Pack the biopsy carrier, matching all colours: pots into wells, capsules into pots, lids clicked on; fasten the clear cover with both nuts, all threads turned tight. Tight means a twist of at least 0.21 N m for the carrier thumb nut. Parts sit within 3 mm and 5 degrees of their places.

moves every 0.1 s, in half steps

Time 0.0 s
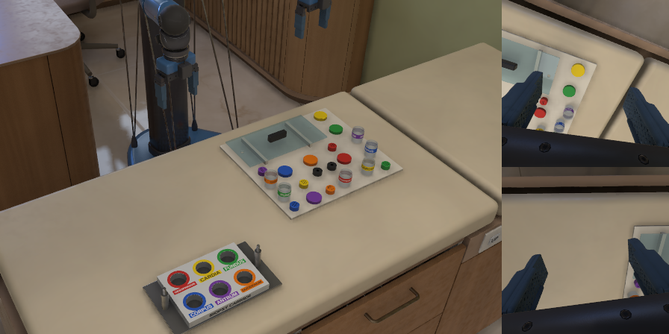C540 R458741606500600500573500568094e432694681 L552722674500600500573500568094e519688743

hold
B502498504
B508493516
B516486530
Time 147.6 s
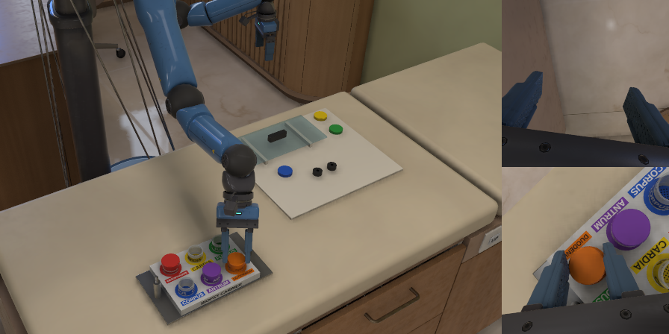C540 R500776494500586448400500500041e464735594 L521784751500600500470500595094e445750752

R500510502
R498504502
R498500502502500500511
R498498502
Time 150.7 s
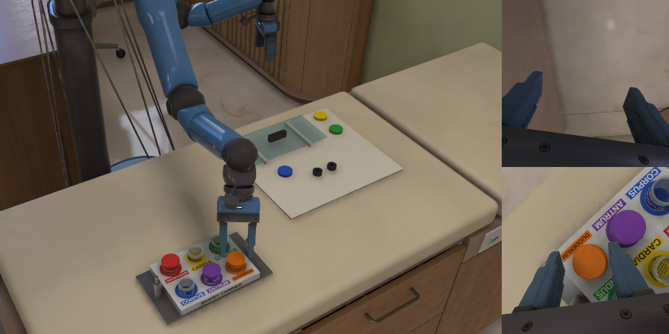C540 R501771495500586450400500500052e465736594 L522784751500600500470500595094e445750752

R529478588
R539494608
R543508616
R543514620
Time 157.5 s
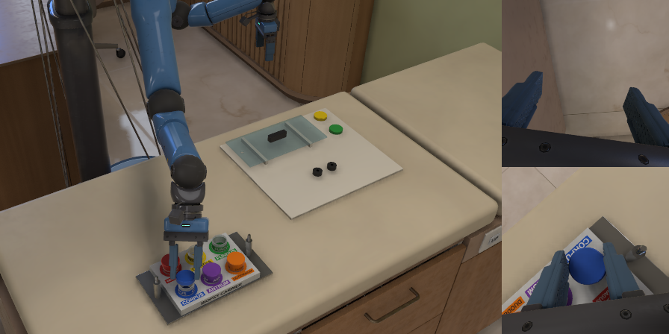C540 R472772476500578437400500501041e452736590 L521784751500600500470500595094e445750752

R502512496
R500504492502500500500
R500504492512500500500
R500510496520500500500
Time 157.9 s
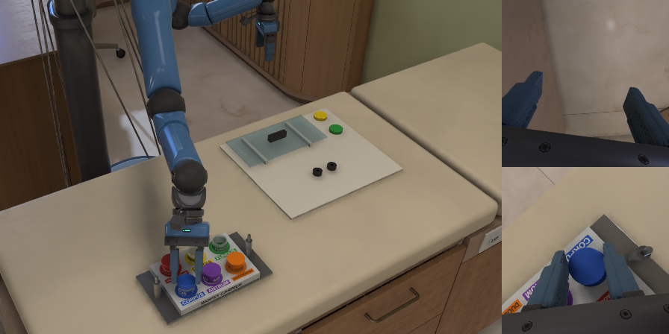C540 R473774475500580440400500501041e452734587 L522784751500600500470500595094e445750752

R498512500520500500500
R500516502514500498500
R500526504508500498500
R502538504
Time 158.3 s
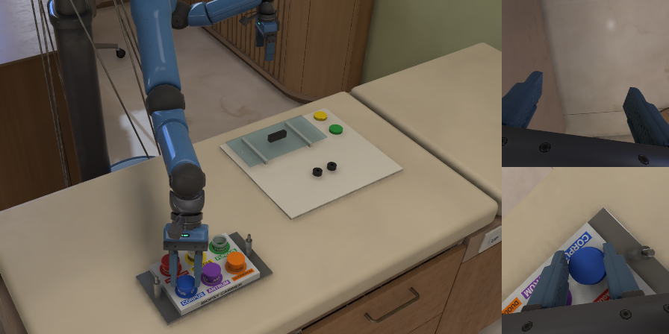C540 R473776475500586448400501501041e453729583 L521784751500600500470500595094e445750752

R502540504
R502538504
hold
hold
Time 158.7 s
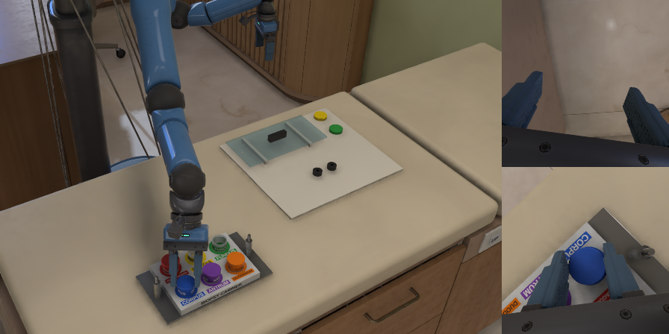C540 R473776475500585448400501501041e453729583 L521784751500600500470500595094e445750752

R502524504
R502512504
R502506504
R502500504504500500511
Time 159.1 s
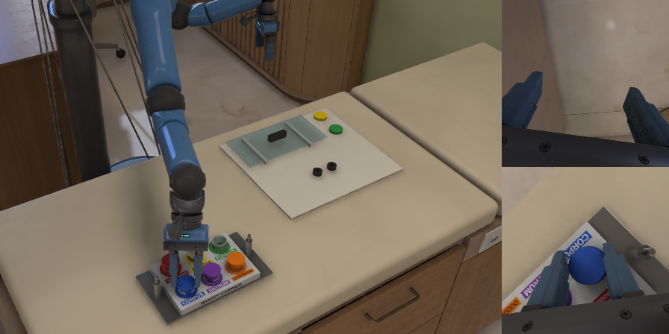C540 R473776475500586449400500501041e453729583 L521784751500600500470500595094e445750752

hold
hold
hold
hold
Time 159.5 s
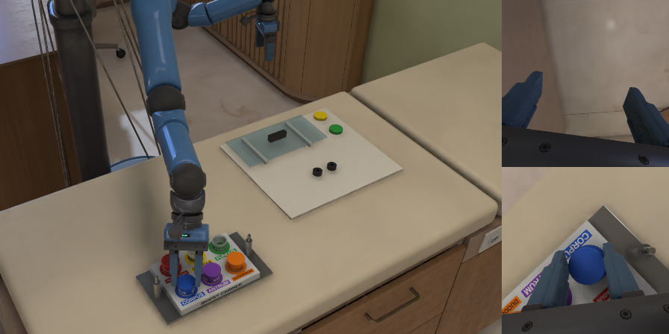C540 R473776476500586450400500501041e453729583 L521784751500600500470500595094e445750752

hold
hold
hold
R498498500
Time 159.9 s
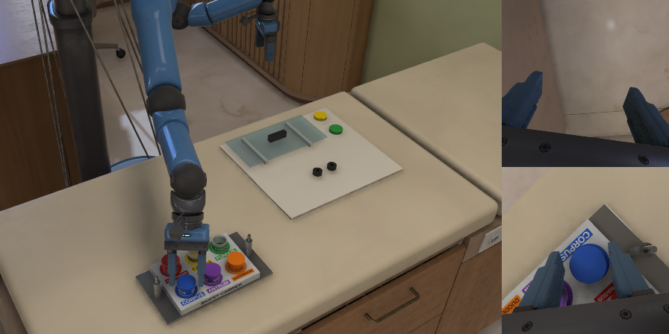C540 R473776476500587450400500501052e453729583 L522784751500600500470500595094e445750752

hold
R500486502
R502466504
R516456526500498500500
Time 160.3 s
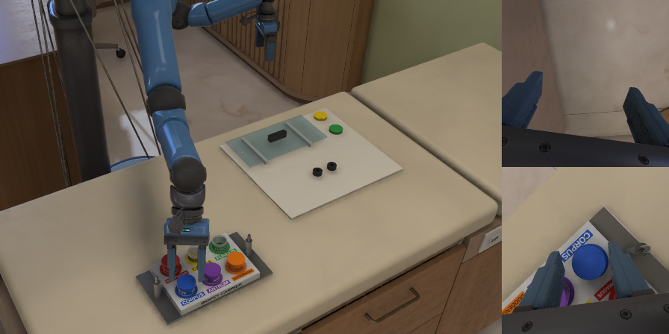C540 R473771477500586450400501500052e453729583 L522784751500600500470500595094e445750752

R537460560500494500500
R553476585500492500500
R563494597500490500500
R567506603500490500500
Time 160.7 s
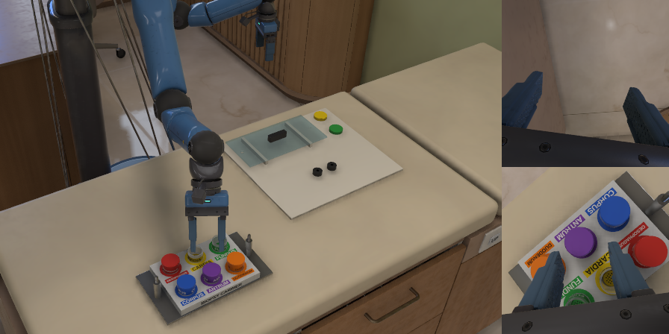C540 R486767496504586450400501494052e456739595 L522784751500600500470500595094e445750752

R567508605500490502500
R565508605500490502500
R565508605502490500500
R567508605502490500500
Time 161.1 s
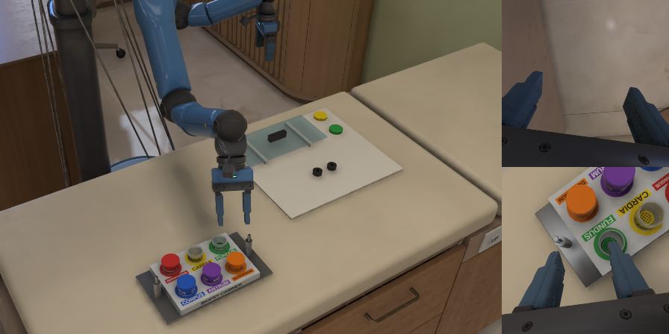C540 R498768516506586450401500487052e458748610 L522784751500600500470500595094e445750752

R567508605500490500500
R565508605500490500500
R565508605502490500500
R565506603502490500500
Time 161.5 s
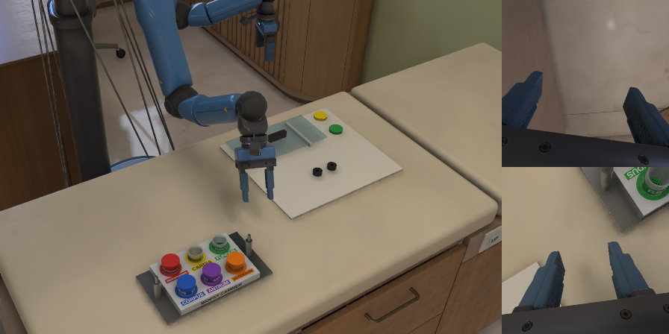C540 R515770543511586451402500479052e459753623 L522784751500600500470500595094e445750752

R567508603502490500500
R565508603500490500500
R565506605500490500500
R565506605502490500500
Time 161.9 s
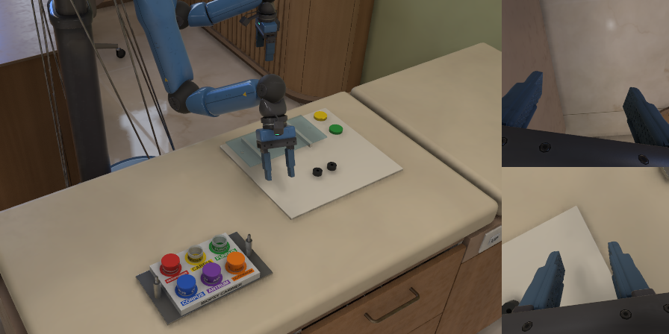C540 R530771566514586451404500472052e460755633 L522784751500600500470500595094e445750752

R565506603502490500500
R565508603500490500500
R565508603500490500500
R565506603502490498500
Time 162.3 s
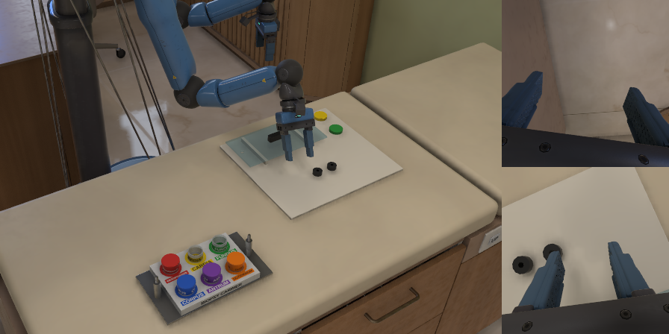C540 R544773590518586453407500465052e464755639 L522784751500600500470500595094e445750752

R565504603502490498500
R565506603500490500500
R565506603500490500500
R565506603502490500500
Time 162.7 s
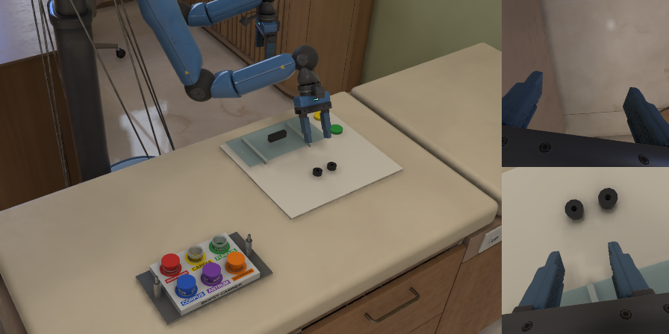C540 R559774613521586454409500458052e471753645 L522784751500600500470500595094e445750752

R563506603502490500500
R561506597502490500500
R555506587502492500500
R543508568500494498500
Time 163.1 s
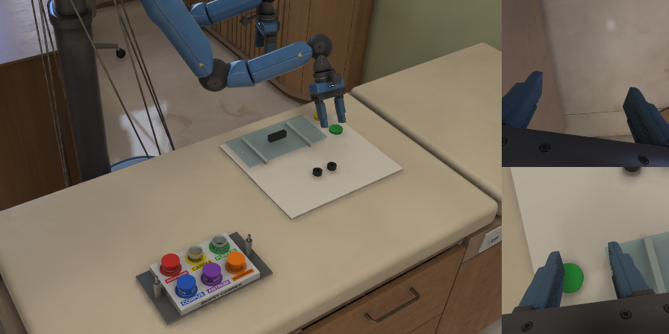C540 R571776632523587456412499452052e481748652 L522784751500600500470500595094e445750752

R528512546500496498500
R516514526
R506512510502498500500
R502506502
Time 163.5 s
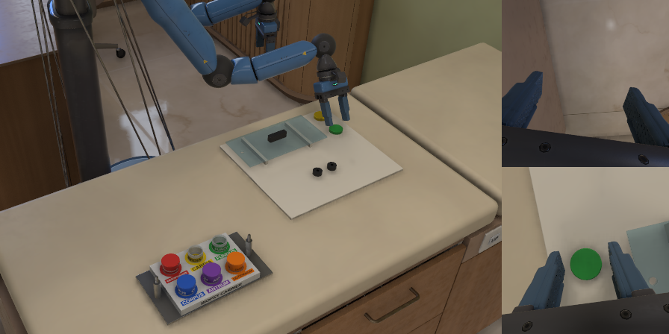C540 R575779639525587457413500451052e483747655 L522784751500600500470500595094e445750752

hold
R498500500
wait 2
R502504500
R506510502
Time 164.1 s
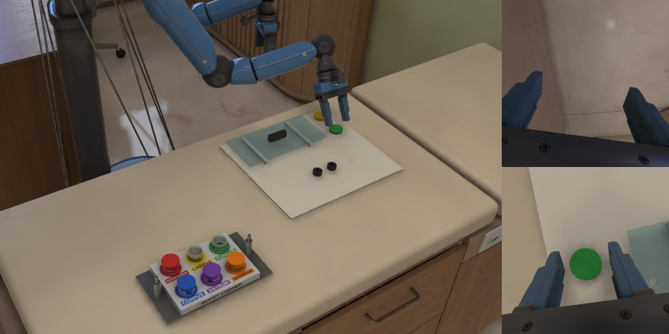C540 R575779639525587457413500450052e483747655 L521784751500600500470500595094e445750752

R504518502
R502524500
R500522500
R500514500
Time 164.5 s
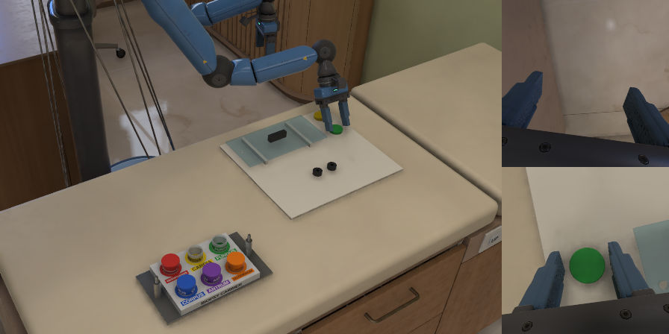C540 R576784639525587457413500450052e483747655 L522784751500600500470500595094e445750752

R500506500
R498502500
hold
R500500500500500500460
R500500500500500500460
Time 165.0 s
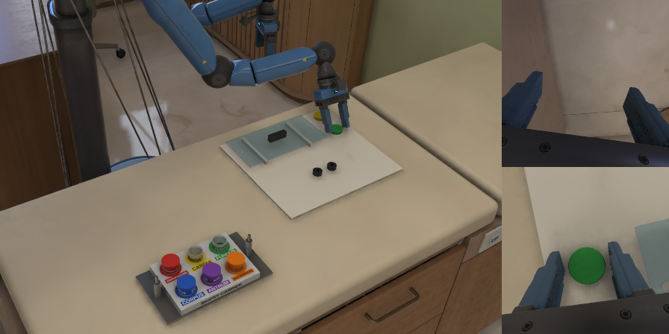C540 R576785639525587457413500450052e483747655 L522784751500600500470500595094e445750752

R500498500500500500460
hold
R500498500500500500460
R498500500500500500490
R498500500500500500490
R500500500500500500490
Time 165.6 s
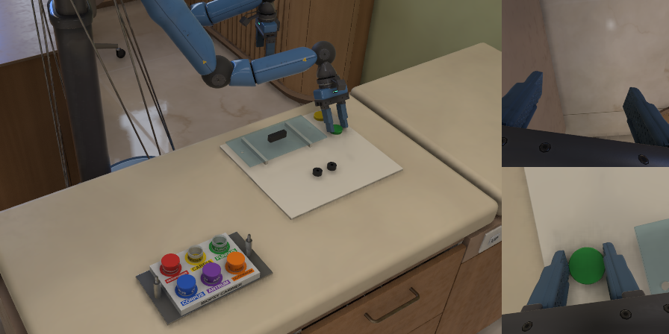C540 R576785639525587457413500450041e483747655 L522784751500600500470500595094e445750752

hold
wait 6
R496476494
R490454484
R470456454502504500500
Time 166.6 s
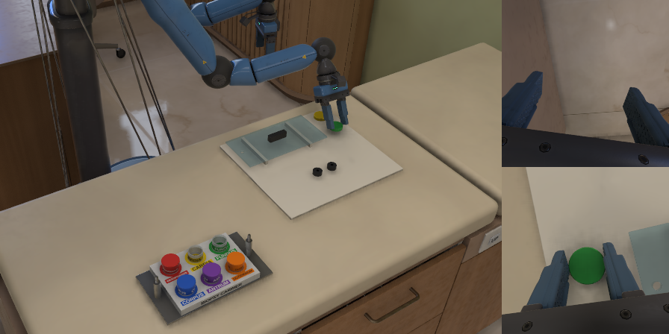C540 R575780637525587457413500450041e483747654 L522784751500600500470500595094e445750752

R449468423502506502500
R437480405504508502500
R433490397504508502500
R431494395502508502500
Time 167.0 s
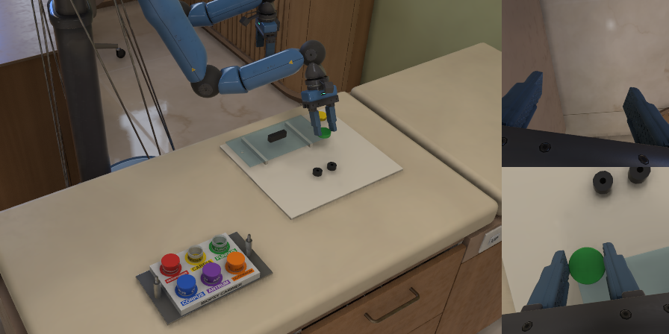C540 R562775618522588458411501455041e474752647 L521784751500600500470500595094e445750752

R431494395502508500500
R431494395502508500500
R431494395502510502500
R431494395504510502500
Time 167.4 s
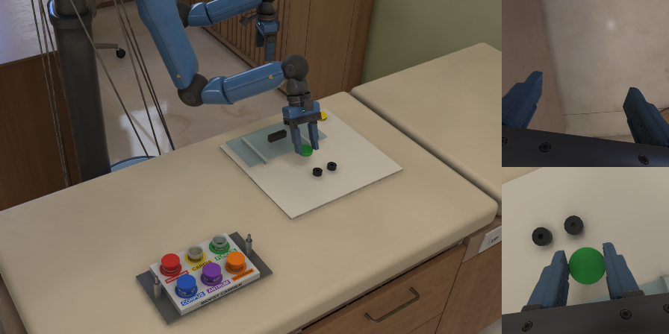C540 R546774594519589459408502461041e466755640 L521784751500600500470500595094e445750752

R431494395504508502500
R431494395502508502500
R431492395502508502500
R431492395502508502500
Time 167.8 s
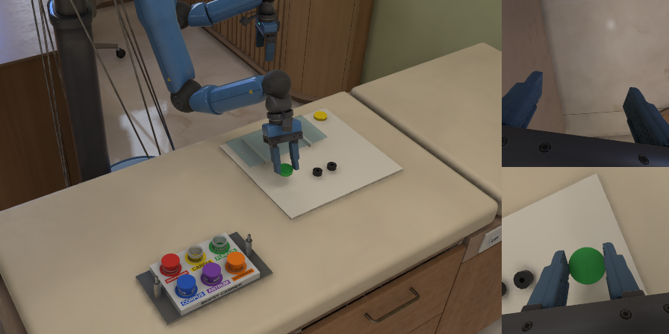C540 R531773570515591461406502467041e462755632 L522784751500600500470500595094e445750752

R431494395502508502500
R433494397502510502500
R433492395502510502500
R431494395502508502500
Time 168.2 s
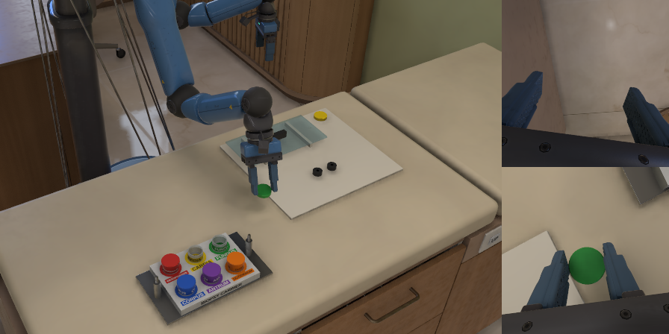C540 R515771547512592462404501473041e460752622 L522784751500600500470500595094e445750752

R431492395502508502500
R431492397502508502500
R433492399502508502500
R439494407502508500500
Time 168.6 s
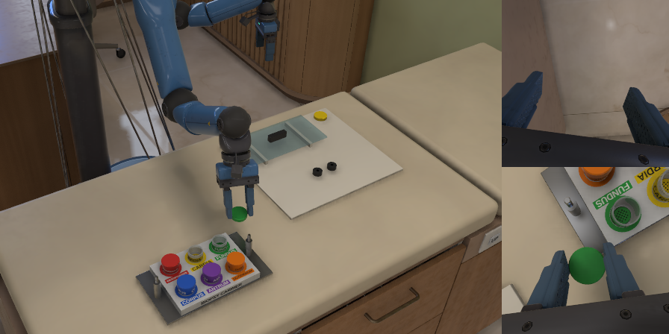C540 R500770523508593464402500479041e459747608 L521784751500600500470500595094e445750752

R447498421502508500500
R461504442
R476508462498502502500
R488508482
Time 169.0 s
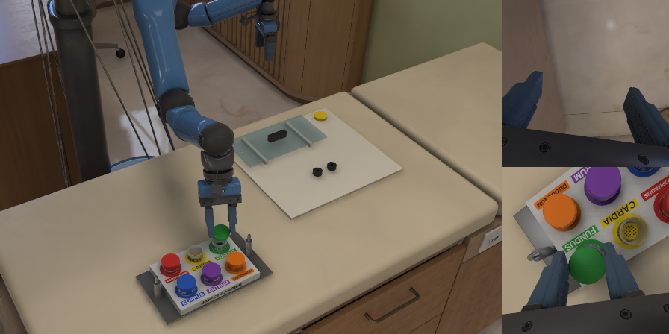C540 R491771509506593465402500483041e457742599 L521784751500600500470500595094e445750752

R496508494
hold
hold
hold
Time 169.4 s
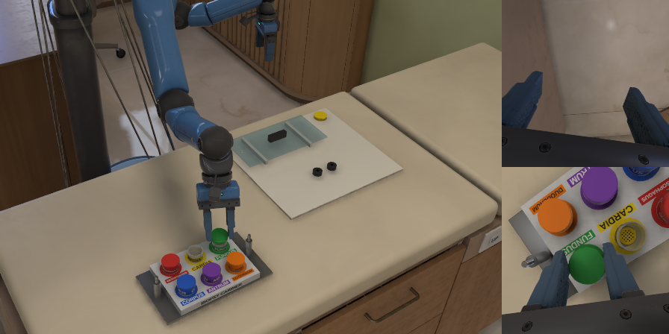C540 R490772508506593464401500483041e457742599 L522784751500600500470500595094e445750752

R502510502
R502516502
R500512504
R500504508
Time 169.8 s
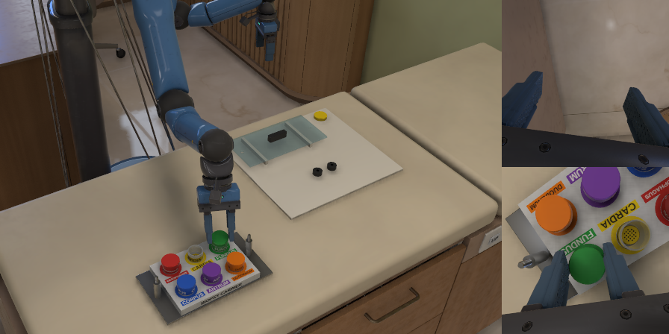C540 R490775509506593464402500483041e457743600 L522784751500600500470500595094e445750752

R500504508490500498500
R498506504480500496500
R498508502480500494500
R500512500486500496500
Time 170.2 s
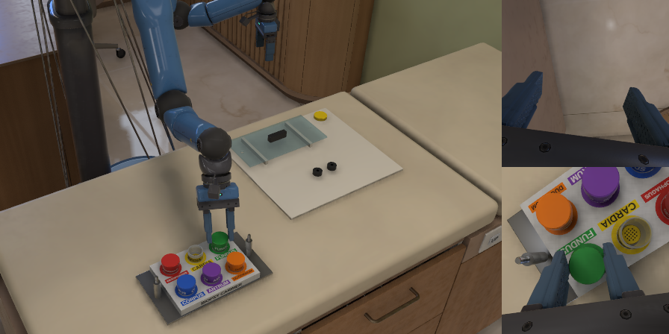C540 R490775510509588453401501483041e455747607 L521784751500600500470500595094e445750752

R500520498
R500530498
R500532498
hold
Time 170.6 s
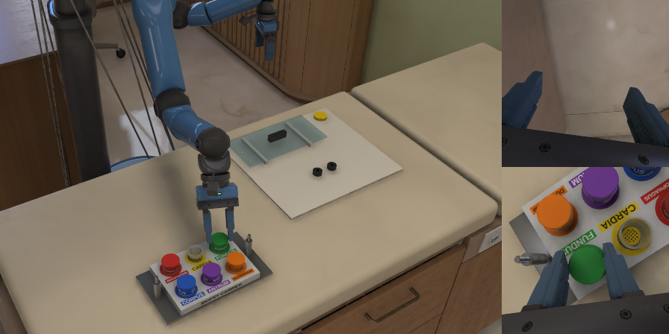C540 R490776510509586450401501483041e454748609 L521784751500600500470500595094e445750752

R500530498
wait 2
R500520498
R500510498
R500506498
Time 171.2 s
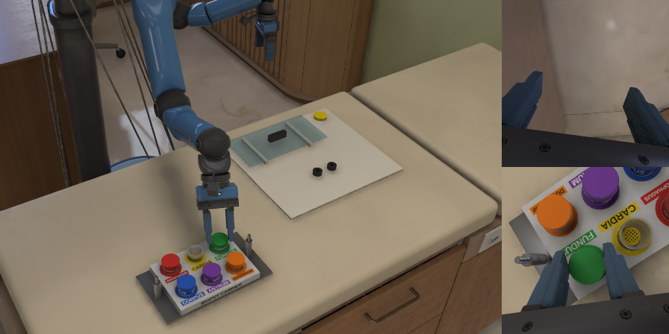C540 R490776509509586450401500483041e454748608 L521784751500600500470500595094e445750752

R500502500502500500511
hold
hold
hold
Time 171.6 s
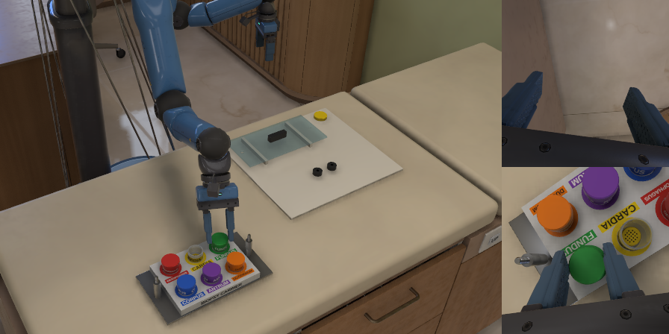C540 R490776509509587451401501483045e454748608 L521784751500600500470500595094e445750752

R500500498
hold
hold
hold
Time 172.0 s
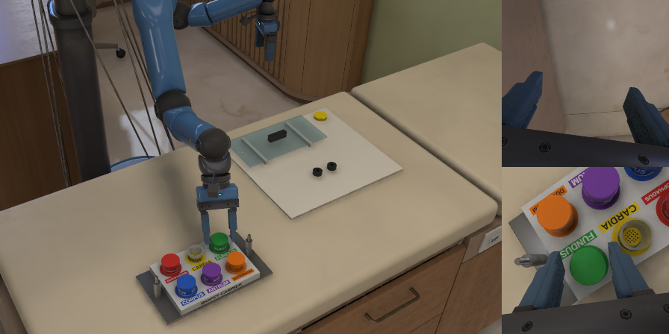C540 R490776509509587451401501483052e454748608 L522784751500600500470500595094e445750752

R502478506
R510458516
R534462546500494500500
R557478575500490500500
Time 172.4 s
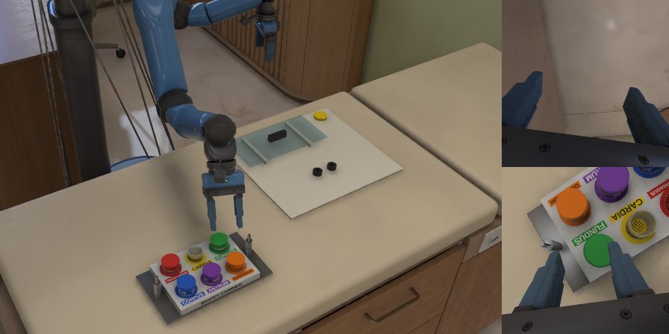C540 R496769516511587451402501480052e455749609 L521783751500600500470500595094e445750752

R567494591500488500500
R569502599500486500500
R569506601500486500500
R567508603502488500500
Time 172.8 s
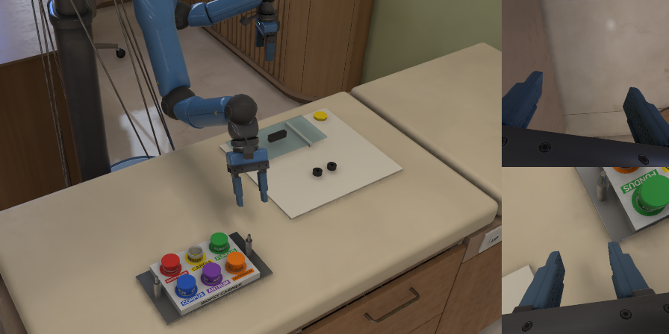C540 R509769536515586452404500471052e457753621 L522784751500600500470500595094e445750752

R565508603502488500500
R565506605500486500500
R563506605500486500500
R561506605500486500500
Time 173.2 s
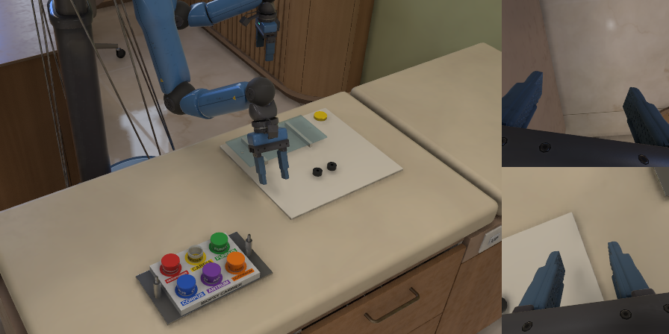C540 R525771562520587454408500461052e457756632 L522784751500600500470500595094e445750752

R559506607500488500500
R557506609502488500500
R555508607502486500500
R555506609500486500500
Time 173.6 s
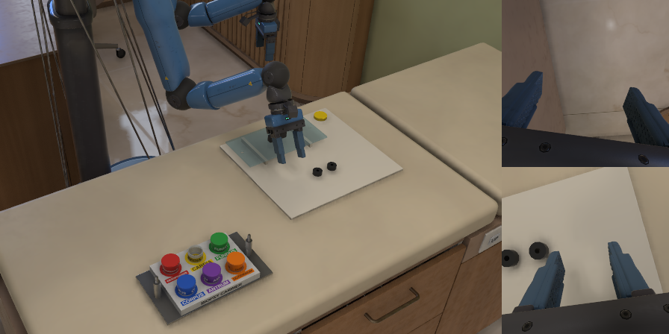C540 R538772587524586456412500452052e458757639 L522784751500600500470500595094e445750752

R553506611500486500500
R551506611502486500500
R549506611502486500500
R549506611500486498500
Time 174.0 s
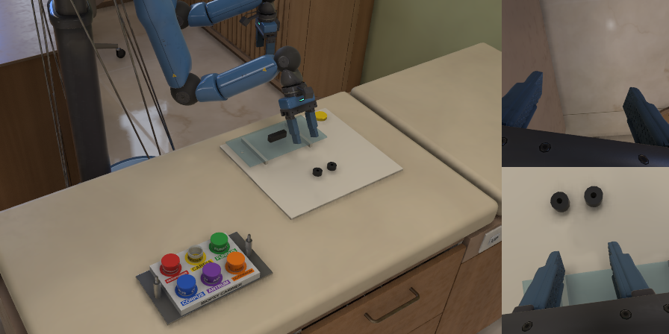C540 R550774612528586459418499443052e461757645 L522784751500600500470500595094e445750752

R547506614500488498500
R543506614502488500500
R543506616502486500500
R541506614500486500500
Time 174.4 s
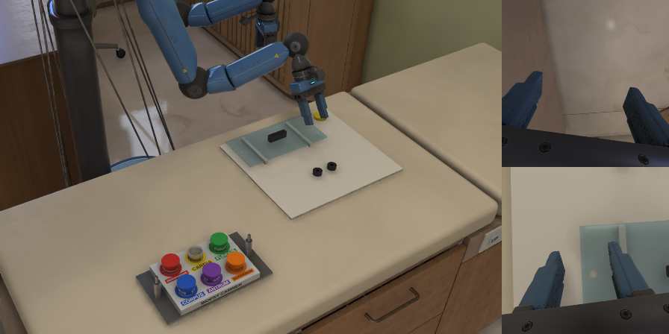C540 R560775638533586461424500435052e466755652 L522784751500600500470500595094e445750752

R535506604500488500500
R527508590502490500500
R521510564502492500500
R512512540
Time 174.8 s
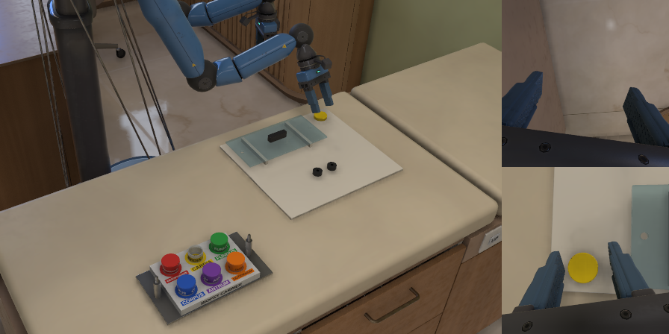C540 R565777655535586464428499430052e471753658 L522784751500600500470500595094e445750752

R506512520
R502510508500498500500
hold
hold
